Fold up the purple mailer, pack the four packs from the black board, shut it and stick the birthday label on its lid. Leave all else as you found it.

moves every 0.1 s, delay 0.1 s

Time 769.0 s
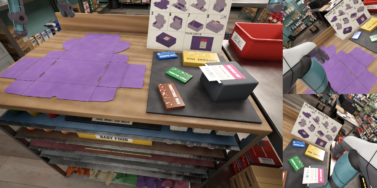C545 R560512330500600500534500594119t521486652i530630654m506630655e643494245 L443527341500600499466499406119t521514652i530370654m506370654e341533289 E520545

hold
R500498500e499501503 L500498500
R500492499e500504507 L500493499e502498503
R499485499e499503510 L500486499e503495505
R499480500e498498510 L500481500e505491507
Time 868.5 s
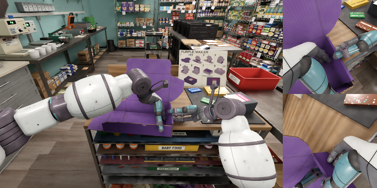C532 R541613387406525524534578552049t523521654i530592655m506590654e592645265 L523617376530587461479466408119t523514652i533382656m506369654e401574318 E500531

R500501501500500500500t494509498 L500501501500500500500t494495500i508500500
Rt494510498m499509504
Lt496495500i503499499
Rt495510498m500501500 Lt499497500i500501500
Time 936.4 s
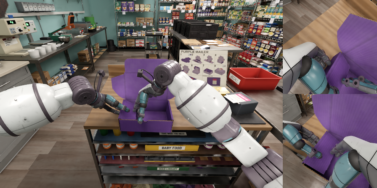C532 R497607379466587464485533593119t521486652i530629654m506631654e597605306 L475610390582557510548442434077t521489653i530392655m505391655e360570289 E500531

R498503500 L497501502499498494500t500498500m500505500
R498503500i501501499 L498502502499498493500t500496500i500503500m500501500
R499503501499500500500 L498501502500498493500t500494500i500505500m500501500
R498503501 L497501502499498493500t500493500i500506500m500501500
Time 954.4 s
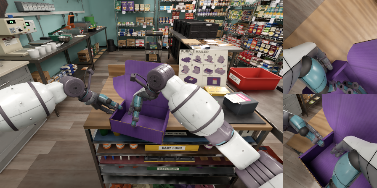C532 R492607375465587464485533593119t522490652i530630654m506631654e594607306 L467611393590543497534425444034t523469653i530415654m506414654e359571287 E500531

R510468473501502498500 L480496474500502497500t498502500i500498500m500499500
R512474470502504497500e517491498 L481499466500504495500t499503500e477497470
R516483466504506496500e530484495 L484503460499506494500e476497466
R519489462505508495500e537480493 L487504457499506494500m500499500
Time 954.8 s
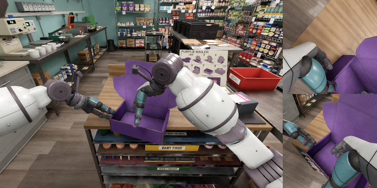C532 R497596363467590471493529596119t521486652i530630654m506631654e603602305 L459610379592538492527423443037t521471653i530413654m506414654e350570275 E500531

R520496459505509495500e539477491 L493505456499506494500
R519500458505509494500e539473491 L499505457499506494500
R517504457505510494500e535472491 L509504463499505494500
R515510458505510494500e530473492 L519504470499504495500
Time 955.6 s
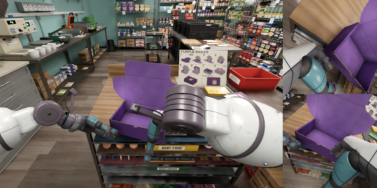C532 R511605332476597495522510597119t521486652i530630654m506631654e627585298 L471612354594528482513420442038t521471653i530413654m506413654e344572265 E500531

R506524503 L502501509
R505508515 L503500517
R506501525500499500500 L505501522500499500500
R508500532500497500500 L505501525500497500500
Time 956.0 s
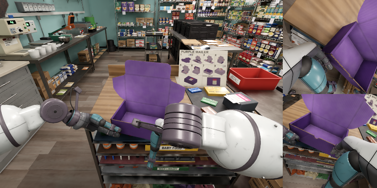C532 R514611337478597497524509597119t521486652i530630654m506630654e629587296 L473612360595528483513420442038t521471653i530413654m506413654e347574270 E500531

R508500537500495500500e508491497 L505500529500495500500
R509500541500494500500e507491498 L505499533500494500500
R510500545500494500500e504496499 L506500535500493500500
R510501549501494501500e500502499 L507501537500493500500
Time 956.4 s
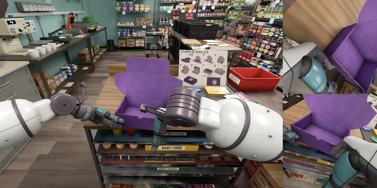C532 R518611355479598494516510598119t521486652i530630654m506630654e631584295 L475612374596527490517419444038t521471653i530413654m506413654e353576278 E500531

R510500550501494501500 L507500539501493500500
R511500550501494501500 L507500539501493500500
R510499548501494501500 L507501536500493500500e517500521
R509500545501494500500 L506500534500493500500
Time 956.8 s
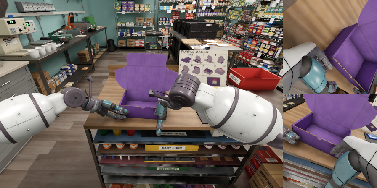C532 R522611376479597492507510599119t521486652i530630654m506630654e629583297 L478612391596527499522419445038t521471653i530413654m506413654e360577287 E500531

R508500540501495500500 L505499531500494501500
R506499531501496501500 L504499524500495501500
R500494508e500495502 L500494503
R498487486502500499500 L493489483502499500500t500499500i500501500m500502500
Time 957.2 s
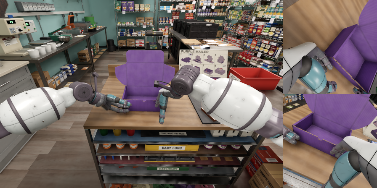C532 R524610387479597490501510599119t521486652i530630654m506630654e626582299 L479612400596528505526419447038t521471653i530413654m506413654e365577291 E500531

R508478482503500496500 L482487477506503503500t500495500i500504500m500505500
R522474489504500493500 L473490481510507507500m500505500
R531474496504500491500 L469492486512510508500t500496500i500504500m500504500
R533475498503499490500 L470494488512510508500t500499500i500501500m500501500e480488479
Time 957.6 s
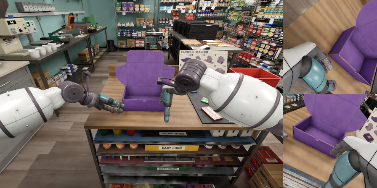C532 R533600383488599496501504600119t521486652i530630654m506630654e632576298 L469607392594535501527429435029t522466653i529417654m506418654e356574283 E500531

R532474498503499490500 L470494488512510509500t500492498i500505499m500503499
R529474497503500491500 L469492486512510509500t500499500i500502500m500501500
R518484497 L468493485512509508500t500497500i500502500m500502500
R506495499500500498500e503492499 L469492485512509508500t501492498i500505499m500503499
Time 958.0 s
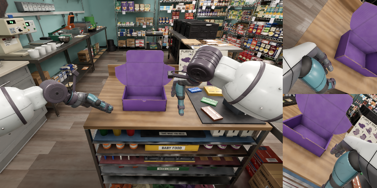C532 R545590382499600500501500600119t521486652i530630654m506630654e637569295 L456605386588548496525447419023t521463653i529420654m506420654e348569273 E500531

L470493487511510508500t500501500i500499500m501500500
L470493487511510508500t499504501m500498501
L470494486512510508500t499506502
L470492485512510508500
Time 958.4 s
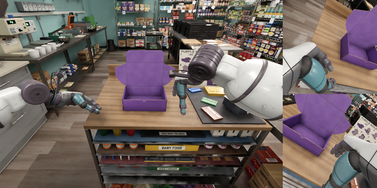C532 R545590382500600500501500600119t521486652i530630654m506630654e638568294 L442602379580559494519465408024t521464653i529419654m506420655e341565262 E500531

R500499499 L470492485512509508500
L469493485512509508500
L470493485512510508500e488486473
L470493485512510509500
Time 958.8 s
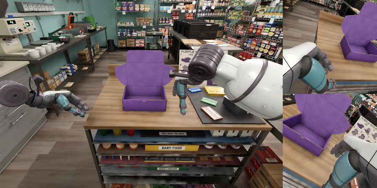C532 R545590382500600500501500600119t521486652i530630654m506630654e638568295 L429599373571570495508485401025t521465653i529419654m506419655e335560250 E500531

L470493486512509509500
L470493485511509508500
L470493485511510508500
L470493485512510508500
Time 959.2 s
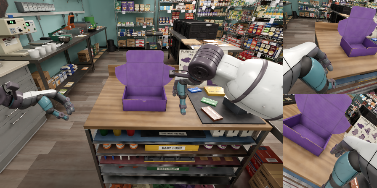C532 R545590382500600500501500600119t521486652i530630654m506630654e638568295 L415596366560580500495503400025t521465653i529419654m506419655e331555238 E500531

L470493484512510508500
L472494485511509507500
L482497491506506504500
hold
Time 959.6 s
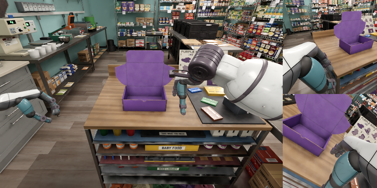C532 R545590382500600500501500600119t521486652i530630654m506630654e638568295 L404594361552585506482517403025t521465653i529419654m506419655e329550228 E500531

L500500501500500500500
hold
hold
hold
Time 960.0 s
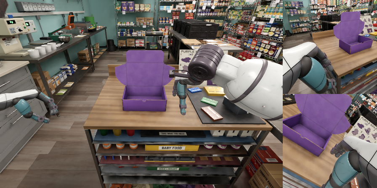C532 R545590382500600500501500600119t521486652i530630654m506630654e638568294 L404594361552585506482517403025t521465653i529419654m506419655e329550227 E500531

hold
L500500500
R500500500 L500499499
R500499499 L500498498
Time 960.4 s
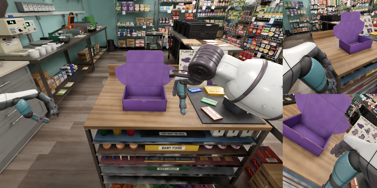C532 R545590382500600500501500600119t521486652i530630654m506630654e638568294 L404594360552585506482517403025t521465653i529419654m506419655e329550227 E500531

hold
hold
hold
hold
B502498500
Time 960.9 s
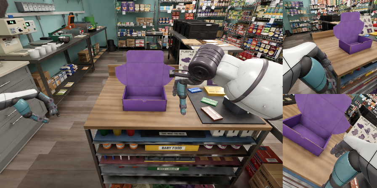C532 R545590382500600500501500600119t521486652i530630654m506630654e638568294 L404594360552585506482517403025t521465653i529419654m506419655e329549227 E500531

B505494500
B510489500
B515483499
L502501502 B520478499
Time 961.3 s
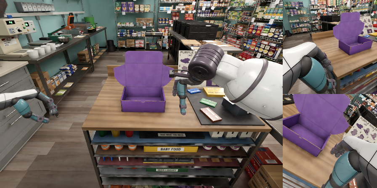C532 R545590382500600500501500600119t521486652i530630654m506630654e638568295 L404593360552585506482518403025t521465653i529419654m506419655e330549227 E500531

B524474499
B527471499
B529468499
B531466499
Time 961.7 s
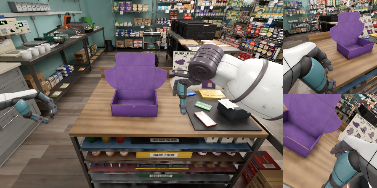C532 R545590382500600500501500600119t521486652i530630654m506630654e638568295 L404594360552585506482518403025t521465653i529419654m506419655e329549227 E500531

B532464499
B533463499
B533464499
B532465499
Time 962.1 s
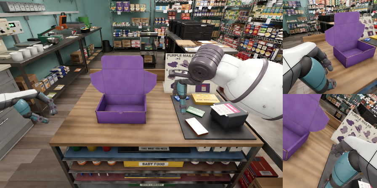C532 R545590382500600500501500600119t521486652i530630654m506630654e637568294 L404594360552585506482517403025t521465653i529419654m506419655e329549227 E500531

B530467499
B527470499
B524473499
B521477499
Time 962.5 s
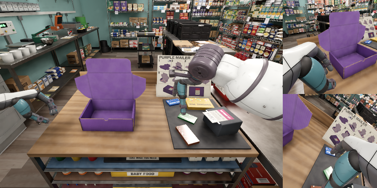C532 R545590381500600500501500600119t521486652i530630654m506630654e637568294 L404594360552585506482517403025t521465653i529419654m506419655e329549226 E500531

B517481499
B512486500
B507492500
hold
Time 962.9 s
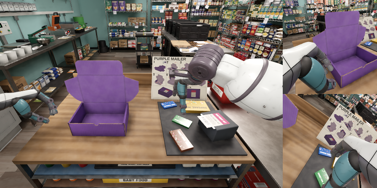C532 R545590381499600500501500600119t521486652i530630654m506630654e637568294 L404594360552585506482517403025t521465653i529419654m506419655e328549226 E500531

hold
hold
hold
hold
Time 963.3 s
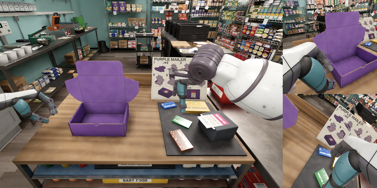C532 R545590382500600500501500600119t521486652i530630654m506630654e638568295 L404594360552585506482518403025t521465653i529419654m506419655e329549227 E500531

hold
hold
hold
R502500502t500502501i500498501m500498500
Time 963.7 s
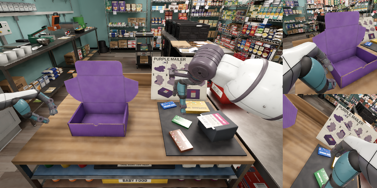C532 R545590382500600500501500600119t521486652i530630654m506630654e638568294 L404594360552585506482517403025t521465653i529419654m506419655e329549227 E500531

R514503515t500501500i500499500m500499500
R526506528501501500500
R533507534
R533506535501501500500
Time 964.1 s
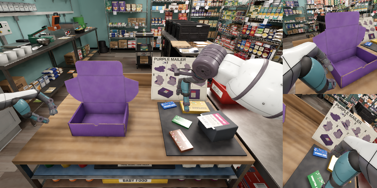C532 R554592391500600500502500600119t521487652i530624655m506629654e639568293 L404594360552585506482517403025t521465653i529419654m506419655e329549227 E500531

R533505535e502499498
R532506534502502500500e502497499
R532509532
R531514529
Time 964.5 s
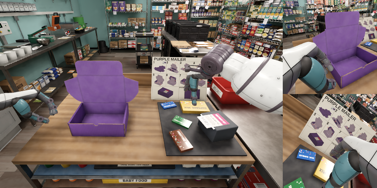C532 R568595406500600501504499600119t521487652i530624655m506629654e639568293 L404594360552585506482517403025t521465653i529419654m506419655e329549227 E500531

R527521524
R522529518
R514537512
R508540506
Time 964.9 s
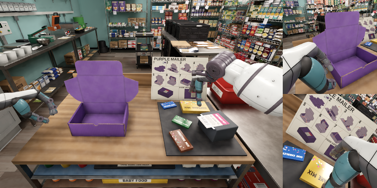C532 R577607414500600501504499600119t521487652i530624655m506629654e639572292 L404593360552585506482517403025t521465653i529419654m506419655e329549227 E500531

R503527502e501508496
R501509500
R500499500501501500500
R500500499
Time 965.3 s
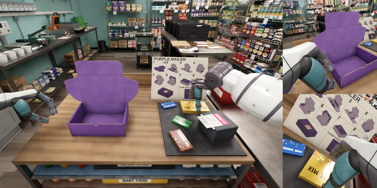C532 R578614415500600502504498600119t521487652i530624655m506629654e639574291 L404594360552585506482517403025t521465653i529419654m506419655e329549227 E500531

hold
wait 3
R500500500
hold
hold
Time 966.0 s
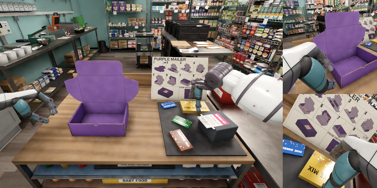C532 R578614415500600502505498600119t521487652i530624655m506629654e639574291 L404594360552585506482517403025t521465653i529419654m506419655e329549227 E500531

R501506501
R502517502
R502522502
R501519502
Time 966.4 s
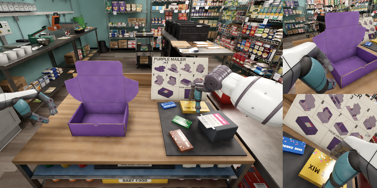C532 R579619415500600502505498600119t521487652i530624655m506629654e639577290 L404594360552585506482517403025t521465653i529419654m506419655e329549227 E500531

R500512501
R499506500i500506498
Rt500506502i500504499m500496500
Rt500510502m500493500
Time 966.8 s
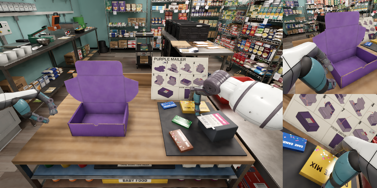C532 R579623416500600502505498600119t521488652i529626655m506628654e638578290 L404594360552585506482517403025t521465653i529419654m506419655e329549227 E500531

Rt500512501m500490500
Rt500512501m500499500
hold
R500501499t501498502i500498501m500498501
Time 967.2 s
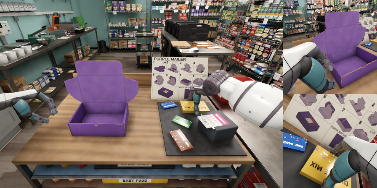C532 R579622416500600502505498600111t520497654i530628654m506628654e638578290 L404594360552585506482517403025t521465653i529419654m506419655e329549227 E500531

Rt501502501i500494502m500495501
hold
Rt501505501i500494502m500496500
R500502500t501506501
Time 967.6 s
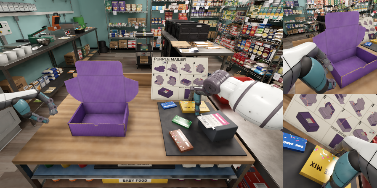C532 R579622416500600502505498600109t520495654i530625655m506625655e638578290 L404594360552585506482517403025t521465653i529419654m506419655e329549227 E500531

Rt501507501i500495501m500497500
Rt501508501i500495501m500497500
Rt501509501i500495501m500497500
Rt501511501i500495500m500496500
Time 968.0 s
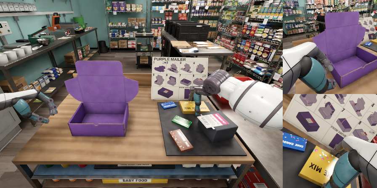C532 R579622416500600502505498600103t521498654i530620656m506621655e638578291 L404594360552585506482518403025t521465653i529419654m506419655e329549227 E500531

R500502501
R500500501t501510501i500496500m500497500
R500499501t501511501m500497500
R501498501i500496500m500497500
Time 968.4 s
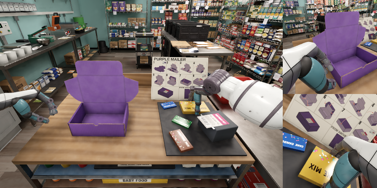C532 R579622415500600501505499600097t521500654i530617656m506619654e638578291 L404594360552585506482517403025t521465653i529419654m506419655e329549227 E500531

Ri500495500
Rm500496500
Ri500494501
Rt500509500
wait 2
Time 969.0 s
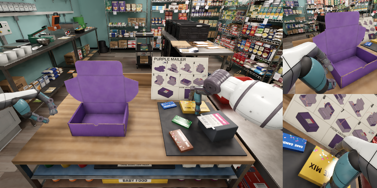C532 R579622416500600502505498600096t521501654i530617655m506619654e638578290 L404594360552585506482517403025t521465653i529419654m506419655e329549227 E500531

Rt500510501i500493501m500495500
hold
R500493499
R500482500
R498470500
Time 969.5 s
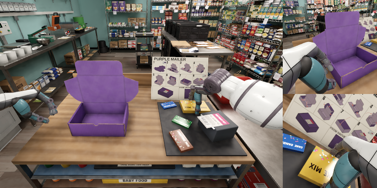C532 R579618416500600502505498600096t521501654i530617656m506618654e639577290 L404594360552585506482517403025t521465653i529419654m506419655e329549227 E500531

R496463498
R491460495
R484462491e499484506
R474469486
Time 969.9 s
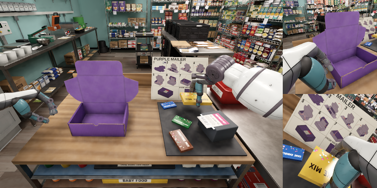C532 R575602413499600503505497600096t521501654i530617656m506618654e638571293 L404594360552585506482517403025t521465653i529419654m506419655e329549227 E500531

R466478481
R459487477500499499500t499511500
R455493475
R453496474e489501511
